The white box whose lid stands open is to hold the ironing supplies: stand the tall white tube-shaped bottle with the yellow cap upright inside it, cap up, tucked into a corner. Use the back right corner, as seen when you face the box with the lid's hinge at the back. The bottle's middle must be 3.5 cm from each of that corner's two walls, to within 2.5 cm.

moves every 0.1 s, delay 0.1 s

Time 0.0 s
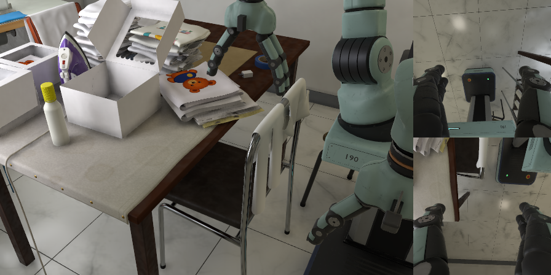C534 R525597455500600500586500449152t500408677i515590678m485590678e589503511 L564619342500600500414500551152t500592677i515409678m485409678e642527378

hold
R495500502500502501500t500504500i500497500m500497500
R487501505499505502500t500507500i500493500m500493500
R478502508498508503500t500510500i500490500m500490500
R469503511498511505500t500510500i500489500m500489500
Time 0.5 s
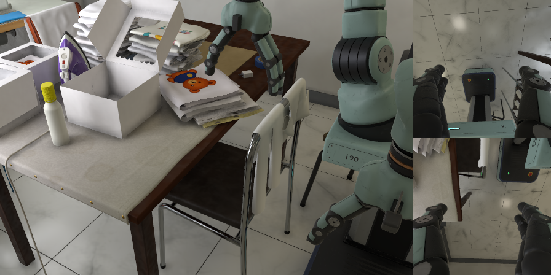C534 R521598457498600499584501445148t500414677i515585679m485585679e589503511 L564619342500600500414500551152t500592677i515409678m485409678e642527378

R460503514498512506500t500509500i500490500m500490500
R453504517497512505500t500507500i500490500m500490500
R449505519497512505500t500506499i500490499m500490499
R447505520498512506500t500506499i500490499m500490499
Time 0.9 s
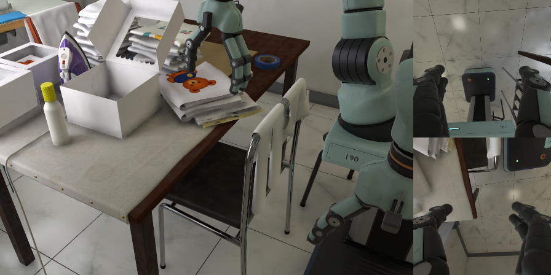C534 R503599463491600496573504431125t500425677i515572679m485572679e584502508 L564619342500600500414500551152t500592677i515409678m485409678e642527378

R447504520498512506500t500507500i500489500m500489500
R447504519498512506500t500507500i500489500m500489500
R446505519498512507500t500508500i500489500m500489500
R446505519498512507500t500508500i500488500m500488500
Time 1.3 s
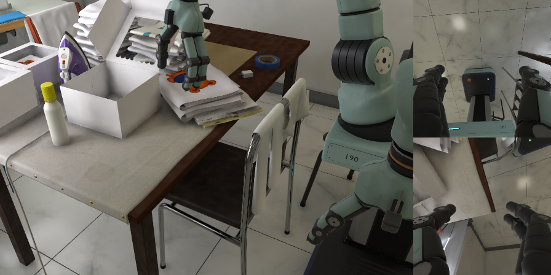C534 R481601472483598496559506419104t500433677i515559678m485559678e574503501 L564619342500600500414500551152t500592677i515409678m485409678e642527378

R447504519498512507500t500509500i500488500m500488500
R447504519497512506500t500509500i500488500m500488500
R447504518497512506500t500509500i500495500m500495500
R447505519498513506500t500509500i500496500m500496500
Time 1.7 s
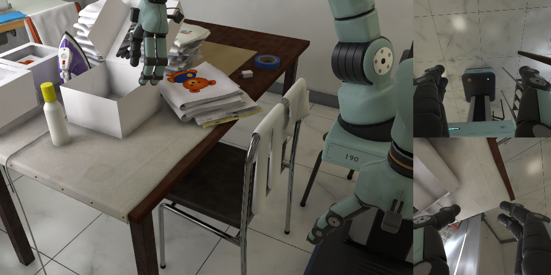C534 R458603480475597496543507410080t500443677i515545678m485545678e561507494 L564619342500600500414500551152t500592677i515409678m485409678e642527378

R447505519498513507500t500509500i500498500m500498500
R447504518498512507500t500500499i500499500m500499500
R447504519498512506500t500505499i500494499m500494499
R446505518497512506500t500502500i500499500m500499500
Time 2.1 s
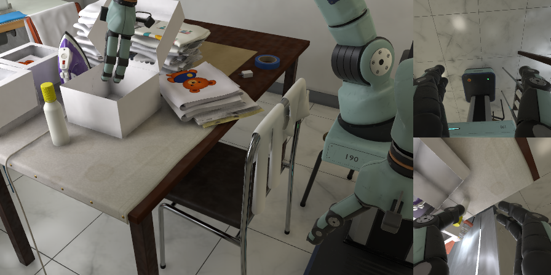C534 R435605489467594499525508403071t500450676i515543678m485543678e546514488 L564619342500600500414500551152t500592677i515409678m485409678e642526378

R447506518497512507500t500505500
R447507518498512507500t500503500i500499500m500499500
R449508517498512506500t500509499i500493499m500493499
R451511516497512506500t500500501i500501500m500501500
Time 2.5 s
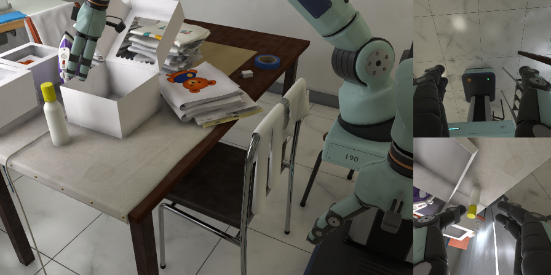C534 R413608497460592502507505400064t500455676i515541678m485541678e530527484 L564619342500600500414500551152t500592677i515409678m485409678e642527378

R457512514497513507500t500500501
R465512511498513507500
R474509507498511506500
R482506505498508505500
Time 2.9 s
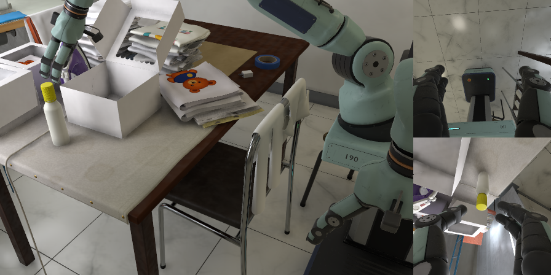C534 R396613503454588507488502401063t500456677i515542678m485542678e516544484 L564619342500600500414500551152t500592677i515409678m485409678e642527378

R489503503499505503500
hold
hold
R501500499500500501500
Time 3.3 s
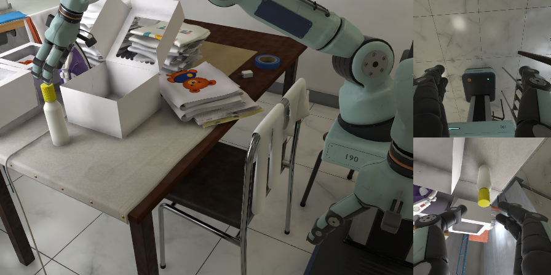C534 R392614504451587509482500402064t500456677i515542678m485542678e513549484 L564619342500600500414500551152t500592677i515409678m485409678e642527378

hold
hold
R497507500t500502500i500498500m500498500
R494515501t500505500i500495500m500495500
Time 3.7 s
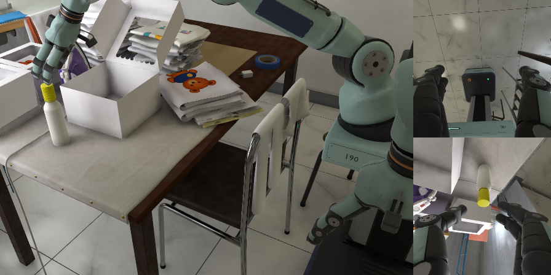C534 R392614504451586509482500402064t500456677i515542678m485542678e514548483 L564619342500600500414500551152t500592677i515409678m485409678e642527378

R492524501
R490527501t500505500i500495500m500495500
R491526501t500506500i500495500m500495500
R492522501t500506500i500495500m500495500
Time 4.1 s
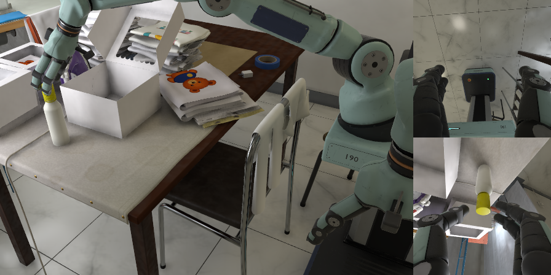C534 R388624505451587509482500402053t500461677i515537678m485537678e510555484 L564619342500600500414500551152t500592677i515409678m485409678e642527378

R494516500t500506499i500495500m500495500
R496510501t500506499i500495500m500495500
Rt500506500i500495500m500495500
R500501500i500495500m500495500
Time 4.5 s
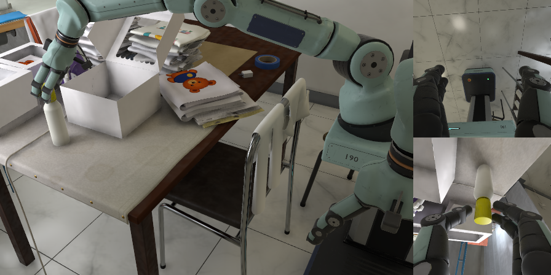C534 R386631505451587509482500402040t500468676i515531678m485531678e507562485 L564619342500600500414500551152t500592677i515409678m485409678e642527378

Rt500504500i500496500m500496500
Rt500505500i500496500m500496500
Rt500505500i500496500m500496500
R500499500t500505500i500496500m500496500
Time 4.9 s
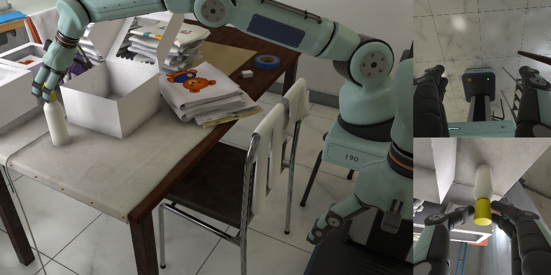C534 R386631505451587509482500402030t500474677i515527678m485526678e507562485 L564619342500600500414500551152t500592677i515409678m485409678e642527378

Rt500499500i500501500m500496500
Rt500499500m500496500
Rm500495500
Rt500505499i500497500m500499500
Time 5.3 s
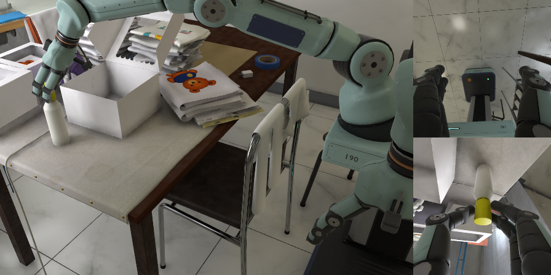C534 R386631505451587509482500402028t500474677i515527678m485523678e507562485 L564619342500600500414500551152t500592677i515409678m485409678e642527378

Rt500509498i500494499m500498499
Rt500508498i500495499
R501495500500502500500m500497499
R502488499500506500500t500507497i500494498m500495498
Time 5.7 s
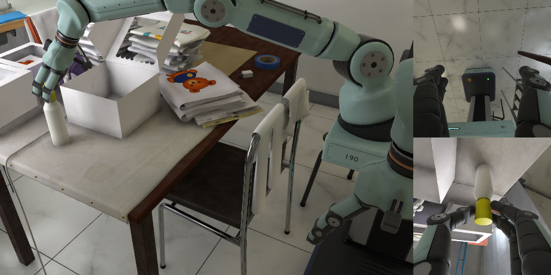C534 R386631505451587509482500402026t500476677i515526678m485523678e507562485 L564619342500600500414500551152t500592677i515409678m485409678e642527378

R504479498500510500500t500508497i500493498m500494498
R508471498500514500500
R512464497500516500500i500492498
R516458496500518500500t500508498i500491498
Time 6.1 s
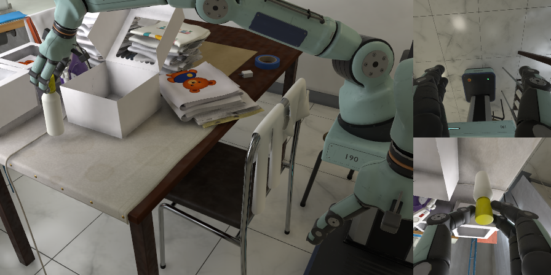C534 R388621504453586517466500406023t500477676i515526678m485520677e509558481 L564619342500600500414500551152t500592677i515409678m485409678e642527378

R519454496500519499500t500509497i500490497m500497499
R520454496500519499500t500509497i500489497m500496499
R522455499501519499500t500509497i500488496m500496499
R525458505501519499500t500510497i500487496m500496499
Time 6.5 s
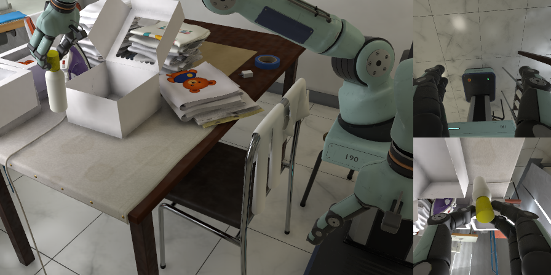C534 R396602503459587528442499418021t500478676i515527678m485517676e512551475 L564619342500600500414500551152t500592677i515409678m485409678e642527378

R529464513500519499500
R533473523500519500500
R534484530500520499500
R534493535500519499500
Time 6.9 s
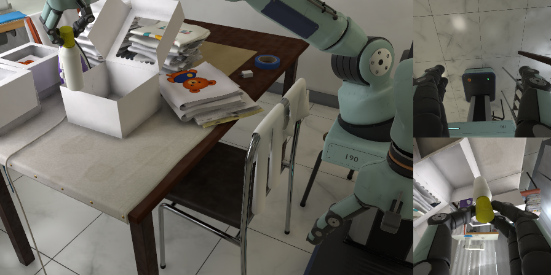C534 R409588510468586539422499438020t500478676i515527678m485516676e517543472 L564619342500600500414500551152t500592677i515409678m485409678e642527378

R532500537500519499500
R532501538500519499500
R532501539501519499500
R532501539501519499500
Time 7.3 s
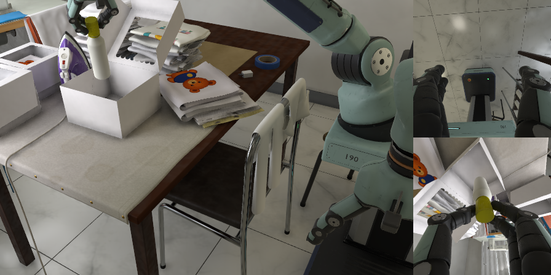C534 R423587526480587546408499462020t500478676i515527678m485516676e522536473 L564619342500600500414500551152t500592677i515409678m485409678e642527378

R530502537500519499500t500509497m500498499e501499504
R529501536500519500500t500510496i500487496e498501506
R526501532500519500500t500506498i500489497m500501500
R522500527500519499500
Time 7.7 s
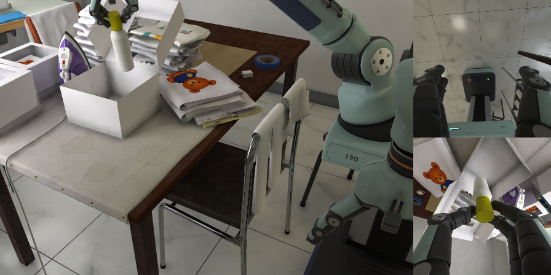C534 R436588542494587549401499489020t500478676i515527678m485516676e523534476 L564619342500600500414500551152t500592677i515409678m485409678e642526378

R516501520500518499500
R510502514500514500500t500507498m500499500
R506501508501509500500
R503499503
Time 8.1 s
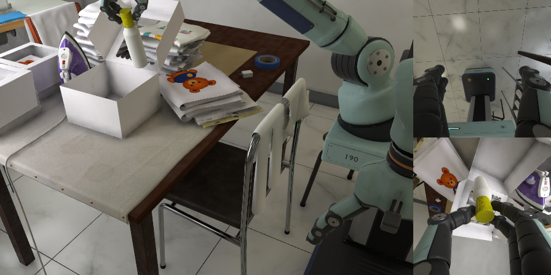C534 R442589550506587549401500512021t500478676i515527678m485517676e520538480 L564619342500600500414500551152t500592677i515409678m485409678e642527378

R501499501500501499500
hold
R500500500
hold
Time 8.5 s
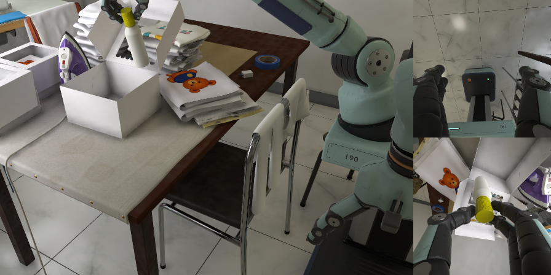C534 R443589550507587549401501514021t500478676i515526678m485517676e519540481 L564619342500600500414500551152t500592677i515409678m485409678e642527378

hold
hold
R500498502496503502500
R500498504492505504500
R501501507490509506500
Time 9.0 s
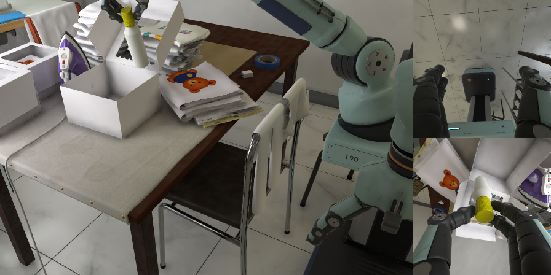C534 R443588550507589546401499517021t500478676i515526678m485517676e519540482 L564619342500600500414500551152t500592677i515409678m485409678e642527378

R501504507489513507500t500506498
R503510507489515507500
R505516507491516507500
R506523505494518505500
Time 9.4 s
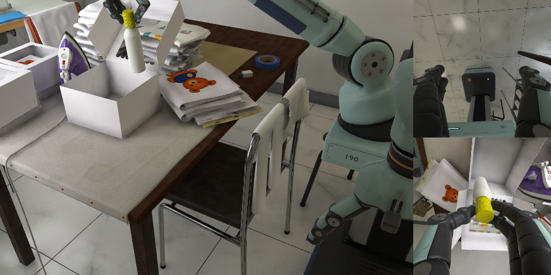C534 R444592553505595531407494535021t500478676i515526678m485517676e518543491 L564619342500600500414500551152t500592677i515409678m485409678e642527378

R505528503496519504500t500508498i500488497m500498500
R503534503498519502500t500509497i500487496m500498499
R503537502499520501500t500510497m500497499
R503538501500520500500
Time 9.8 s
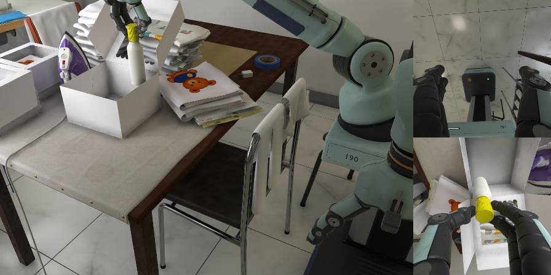C534 R446605554508597524421492560021t500478677i515526678m485516676e517545493 L564619342500600500414500551152t500592677i515409678m485409678e642527378

R502538501500519500500t500511496i500486495m500497499
R503537502500519500500
R504534503500519500500
R505528503500516500500e492518500
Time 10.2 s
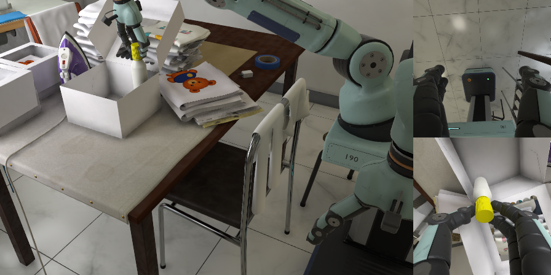C534 R447621555515597521442492581020t500478677i515526678m485516676e512553493 L564619342500600500414500551152t500592677i515409678m485409678e642527378

R504521503500512500500
R503515501500509500500t500509497i500487496m500499500
R502509501500505501500t500507498i500488497m500500501
R501504501500502501500
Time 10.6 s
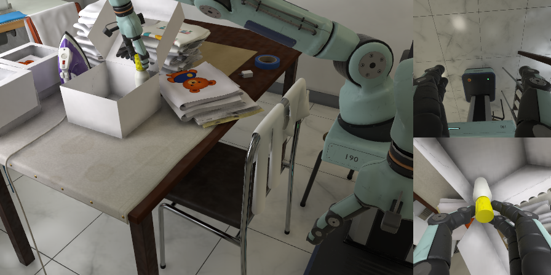C534 R448630556519597518456492590020t500478677i515526678m485516676e509560493 L564619342500600500414500551152t500592677i515409678m485409678e642527378

Rm500499500
Rt500509497i500487496m500498499
Rt500510497i500486496m500497498
Rm500497498
R500500500i500485496
Rm500497499
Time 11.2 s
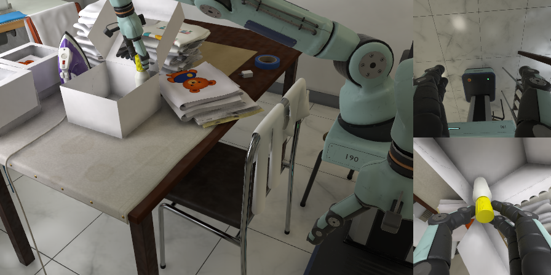C534 R449630556518597518457492590020t500478677i515526678m485516676e509560493 L564619342500600500414500551152t500592677i515409678m485409678e642527378

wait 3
R500500500
hold
hold
Rt500507498i500490497m500498500
Rt500502499i500497499m500499500
Rt500499500i500501500m500501500
hold
Rt500499500i500501500m500501500
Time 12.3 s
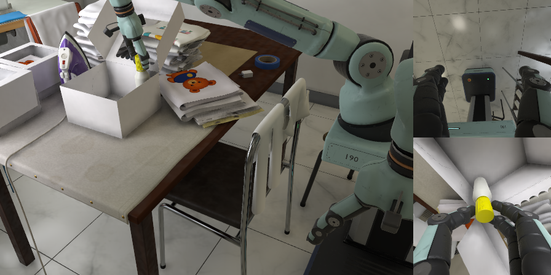C534 R448630556518597518457492590023t500477677i515528679m485517677e509560493 L564619342500600500414500551152t500592677i515409678m485409678e642527378

Rt500499500m500502500
Rt500496500i500503500m500504500
Rt500491500i500507500m500512501
Rm500512501
Rt500495500i500503500
Ri500499500
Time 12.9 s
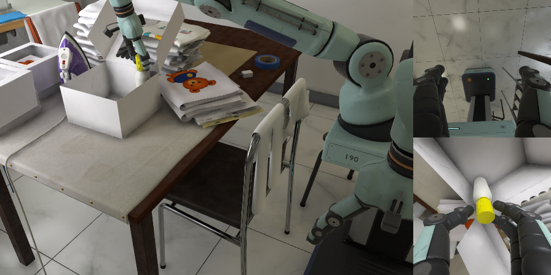C534 R448630556518597518457492590038t500469677i515534679m485526677e509560493 L564619342500600500414500551152t500592677i515409678m485409678e642527378

Ri500497500
R500499500t500498500i500500499m500503501
R500495499t500494500i500504500m500506501
R499491497t500491500i500508500m500510501
